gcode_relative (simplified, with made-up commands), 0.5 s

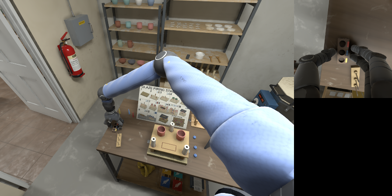R 794 73 22, -1 0 -100, -32 -95 0, 44, tips 0 -33 176, 15 33 178, -15 33 178. Base. Camera 139 -24 909, 71 -18 -68, -25 -97 0

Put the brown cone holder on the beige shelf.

G91 G1 X0.0 Y0.0 Z0.0 A0.0 B0.0 C0.0 S30.8
M100 (thumb) 0.0 7.8 0.2
M100 (index) 0.0 -7.0 0.6
M100 (middle) 0.0 -8.8 0.5
